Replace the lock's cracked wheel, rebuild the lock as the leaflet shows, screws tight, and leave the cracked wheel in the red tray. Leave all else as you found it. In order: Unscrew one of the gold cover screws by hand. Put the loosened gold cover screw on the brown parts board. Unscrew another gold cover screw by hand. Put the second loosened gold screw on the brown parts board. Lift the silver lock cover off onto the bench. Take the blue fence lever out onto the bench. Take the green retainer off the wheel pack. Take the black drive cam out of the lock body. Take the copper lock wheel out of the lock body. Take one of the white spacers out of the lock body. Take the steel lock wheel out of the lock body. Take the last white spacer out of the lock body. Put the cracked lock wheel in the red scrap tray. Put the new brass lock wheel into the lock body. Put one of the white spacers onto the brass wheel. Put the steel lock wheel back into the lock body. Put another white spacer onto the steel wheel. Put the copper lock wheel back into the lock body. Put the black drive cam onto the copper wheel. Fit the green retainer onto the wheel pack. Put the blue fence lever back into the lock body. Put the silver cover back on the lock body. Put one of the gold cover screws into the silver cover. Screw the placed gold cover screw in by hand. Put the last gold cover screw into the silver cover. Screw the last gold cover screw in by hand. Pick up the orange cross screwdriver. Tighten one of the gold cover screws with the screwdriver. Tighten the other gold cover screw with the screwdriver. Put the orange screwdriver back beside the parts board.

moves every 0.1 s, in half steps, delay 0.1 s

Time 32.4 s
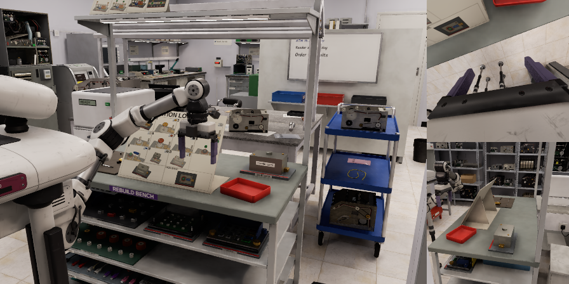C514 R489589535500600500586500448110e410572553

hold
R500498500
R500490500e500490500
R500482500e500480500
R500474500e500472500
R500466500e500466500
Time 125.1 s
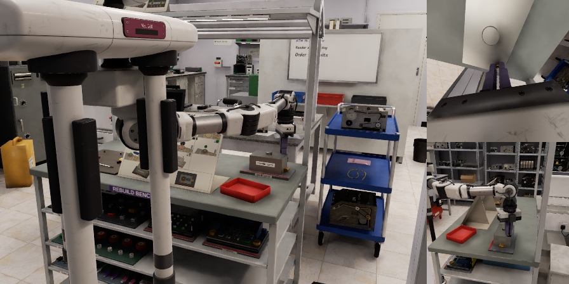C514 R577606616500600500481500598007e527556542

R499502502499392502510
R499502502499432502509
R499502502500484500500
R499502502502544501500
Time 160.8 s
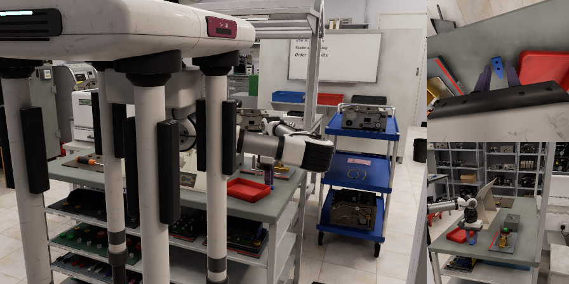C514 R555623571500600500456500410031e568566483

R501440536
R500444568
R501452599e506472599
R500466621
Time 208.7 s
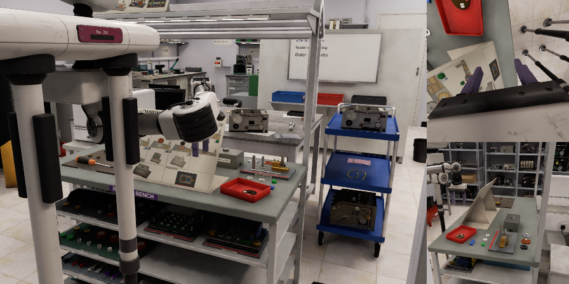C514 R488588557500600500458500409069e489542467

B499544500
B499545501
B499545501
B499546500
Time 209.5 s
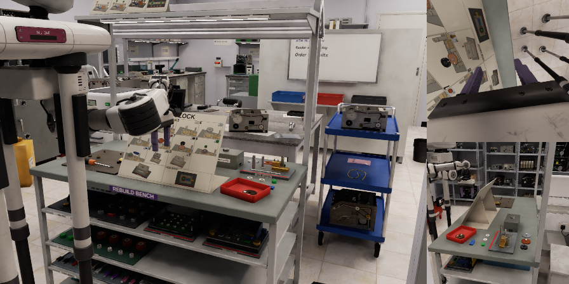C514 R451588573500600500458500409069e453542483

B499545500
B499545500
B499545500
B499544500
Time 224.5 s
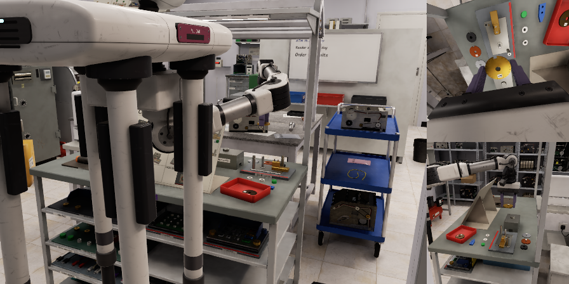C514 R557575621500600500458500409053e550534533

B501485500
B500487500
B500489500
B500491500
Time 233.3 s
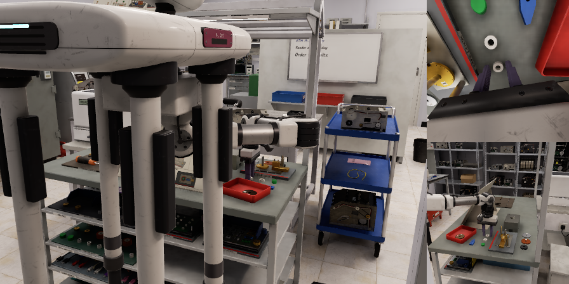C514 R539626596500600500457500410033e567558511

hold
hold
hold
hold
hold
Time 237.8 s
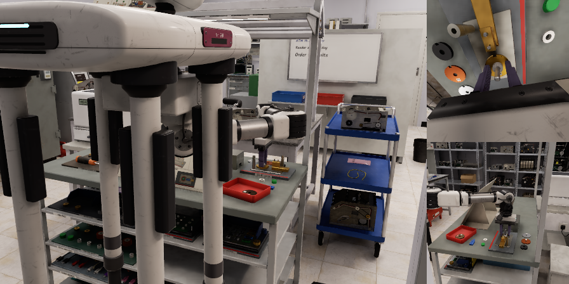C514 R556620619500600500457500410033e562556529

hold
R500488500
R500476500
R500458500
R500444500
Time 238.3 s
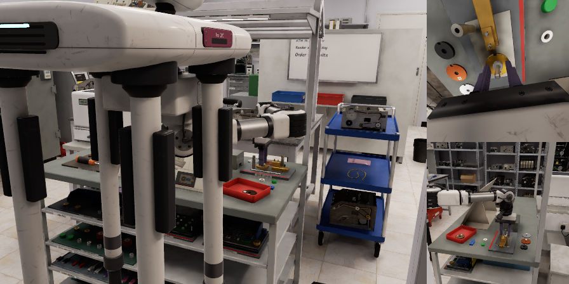C514 R556617619500600500457500410033e562555529

R502438501e497468501
R501442503500500500532e496466505
R497454512e492474512
R493470525e488486527
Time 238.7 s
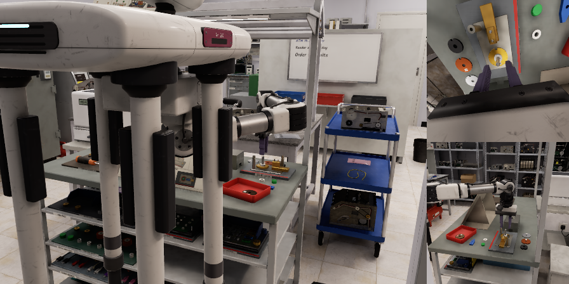C514 R556605619500600500457500410033e562549529

R490486551e477492551
R489498572
R486514590
R484532598
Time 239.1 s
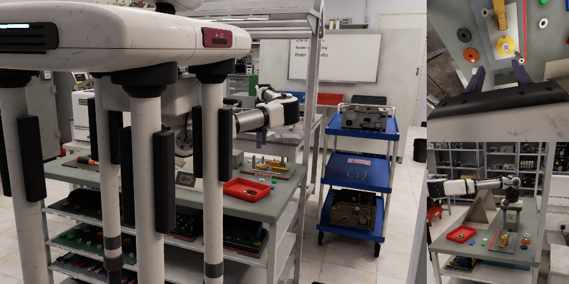C514 R554601629500600500457500410065e557547540

R483558596
R486578584
R491570559
R495546535
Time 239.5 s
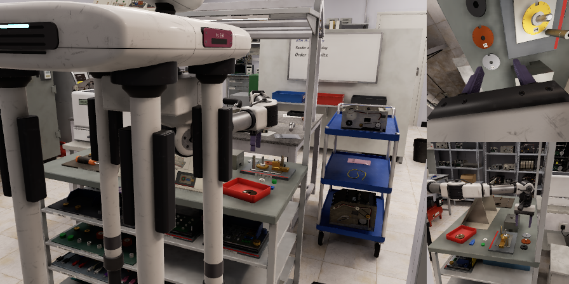C514 R551612649499600500457499410065e543555560

R497520516
R499506506
Re503492499
hold
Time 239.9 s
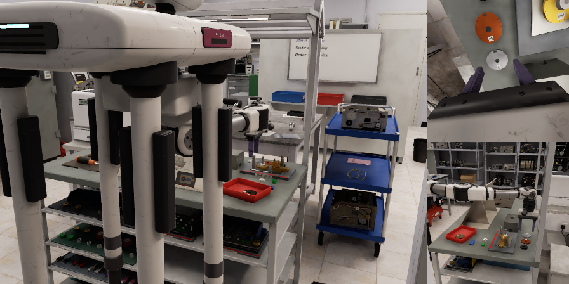C514 R550618654500600500457500410065e538558565

hold
R502516501
R501532503
R499540502
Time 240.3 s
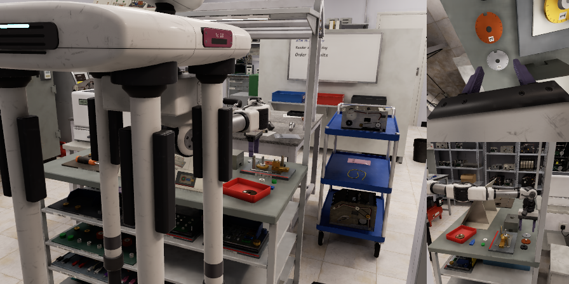C514 R550619654500600500457500410065e538558565

R499536502
R502520501
R500508500500500500460
R500502500500500500460
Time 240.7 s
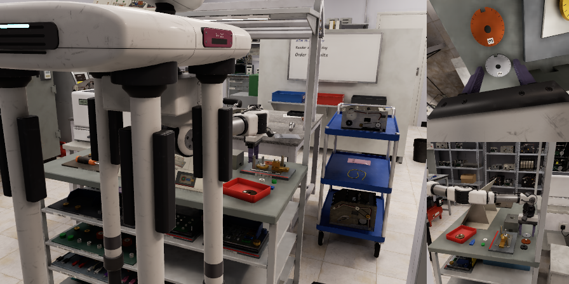C514 R550626655500600500457500410065e537562566

R500500500500500500460
hold
R500500500500500500460
R500500500500500500490
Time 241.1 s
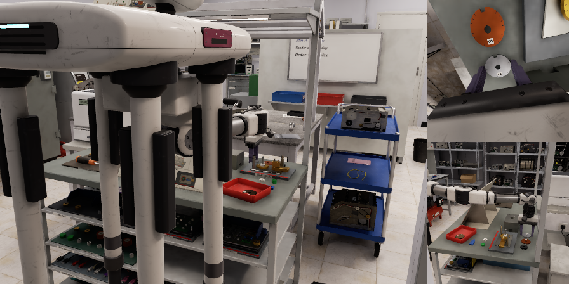C514 R550627655500600500457500410053e537562566

R500500500500500500490
R500500500500500500490
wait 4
R500490500
R500478500
R500460500e503472497
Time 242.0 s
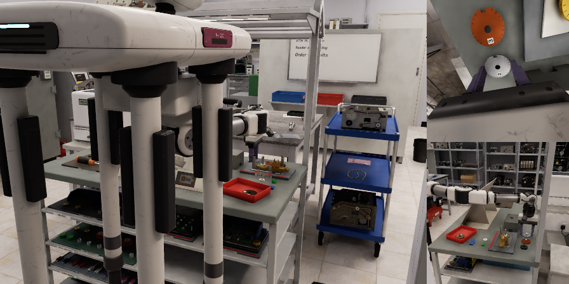C514 R550625655500600500457500410053e537562566

R501446498
R503432488
R503430473
R508432449
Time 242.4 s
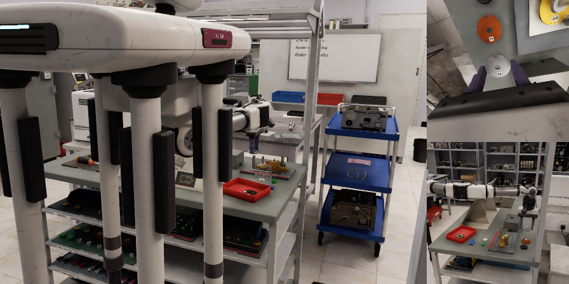C514 R551613653500600500457500410053e539556564

R514440425e564464426
R518456407e569468406
R517474400e564480402
R515488404e554492406
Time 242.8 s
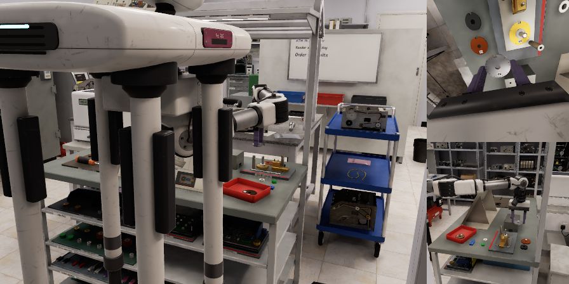C514 R554601636501600501457501410053e552548549

R514498416e540496421
R509516441e526504442
R505528465
R503536484
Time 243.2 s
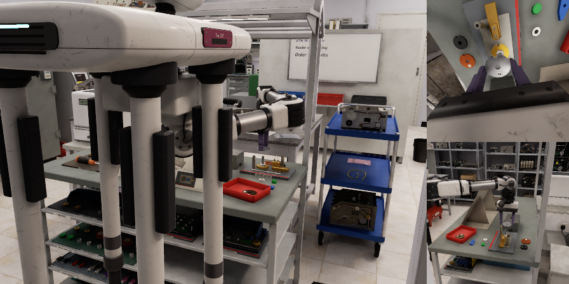C514 R556602620500600500457500410053e561547531

R502532495
R500518500
R500506500
hold
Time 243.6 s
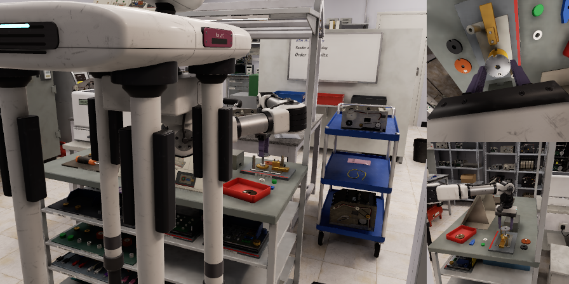C514 R556608619500600500457500410053e562550529

hold
R500502500
R497506501
R497510501
R500510500
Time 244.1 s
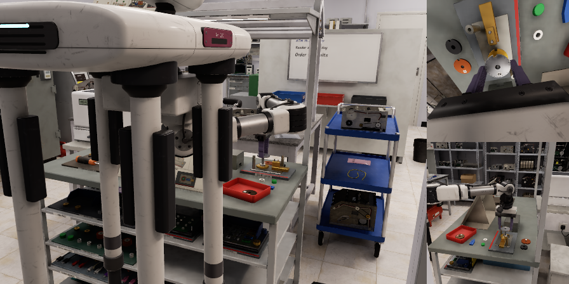C514 R556609619500600500457500410053e562551529

R501508498
R501504498
hold
hold
R503514499
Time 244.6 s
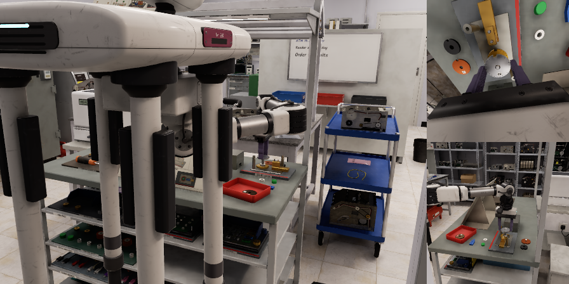C514 R556610619500600500457500410053e562552529

R503530499
R501536498
R501532498e501512498
R503518499e500502500
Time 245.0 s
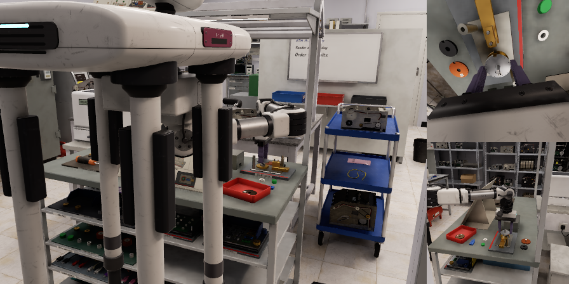C514 R556615619500600500457500410053e562555529

R503508499500500500512
hold
hold
hold
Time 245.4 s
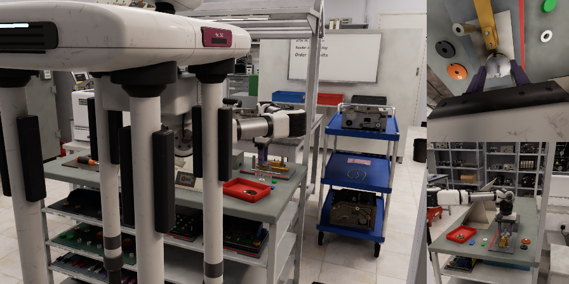C514 R556617619499600501457500410053e562555529

hold
hold
hold
hold
R499490502
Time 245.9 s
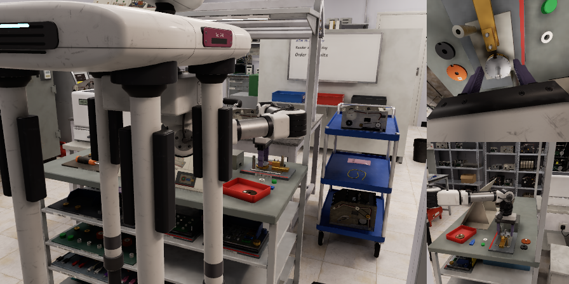C514 R556618619500600500457500410065e562555529

R500478500
R498462499
R500450500
R500444500
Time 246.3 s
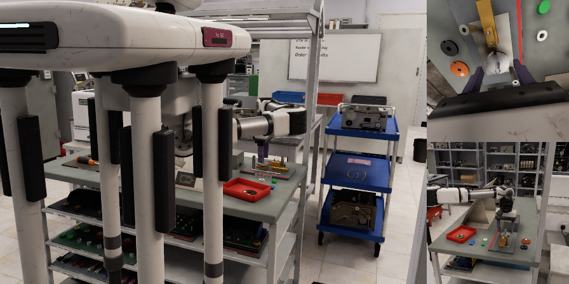C514 R556612619500600500457500410065e562553529

R499448497500500500468e497468501
R498458486
R496474470
R491494441
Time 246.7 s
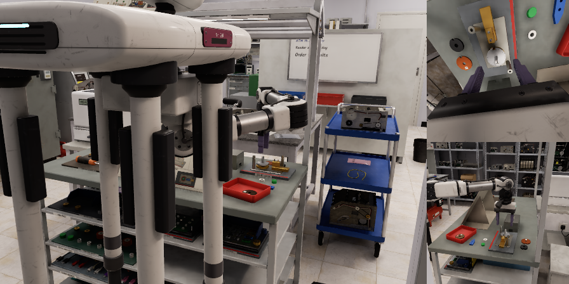C514 R555602617500600501457501410061e562547528

R488512415e521502424
R486534404e521510411
R485554408e516520415
R487562431
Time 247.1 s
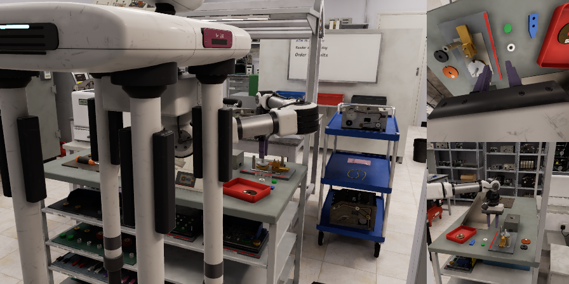C514 R553606599500600501457501410033e566548512

R491560456
R496544480
R501524494
R500510500
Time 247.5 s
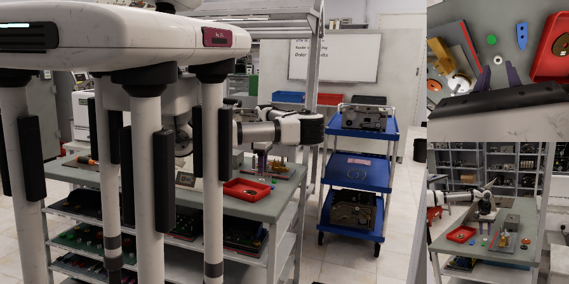C514 R551617591500600501457501410033e568554502

R500502500
hold
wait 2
R500508500
R499520502
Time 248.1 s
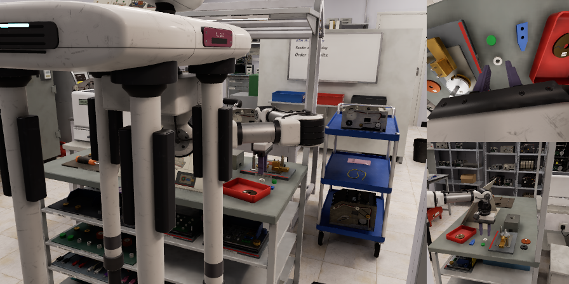C514 R551618590500600501457501410033e568554502

R499530502
R500536500
R500532500e500510504
R500520500
